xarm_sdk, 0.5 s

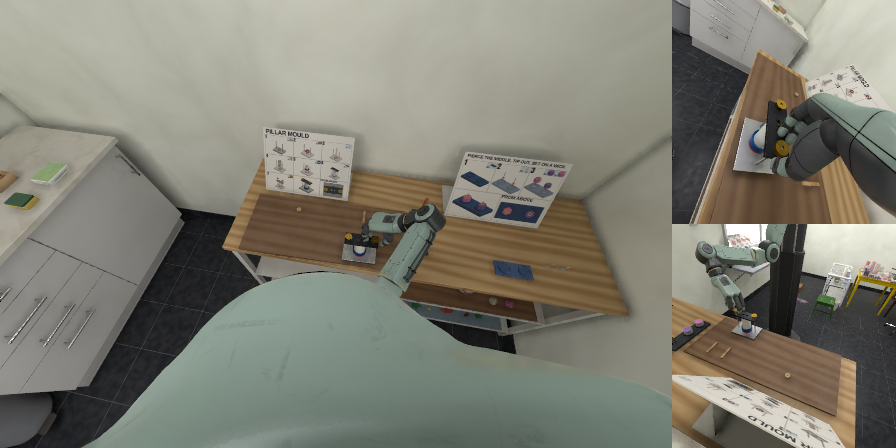R 496 -244 145, 3 4 -100, 64 77 5, 37, tips 19 30 149, 30 89 150, 8 83 150, -13 48 79. Camera 97 -13 979, 51 -10 -86, -19 -98 0
arm.set_servo_cartesian([495.7, -243.6, 145.3, 177.4, 0.0, 140.2])
arm.set_gripper_position(272)
arm.move_thumb(19.0, 29.7, 148.6)
arm.move_index(30.0, 88.6, 149.9)
arm.move_middle(8.3, 82.7, 149.6)
arm.move_ring(-13.4, 48.4, 79.3)

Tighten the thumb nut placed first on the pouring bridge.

arm.set_servo_cartesian([495.7, -243.8, 145.0, 177.4, 0.0, 140.2])
arm.set_gripper_position(189)
arm.move_thumb(19.0, 36.3, 148.6)
arm.move_index(30.8, 81.4, 149.9)
arm.move_middle(8.3, 76.1, 149.6)
arm.move_ring(-13.5, 48.4, 79.6)
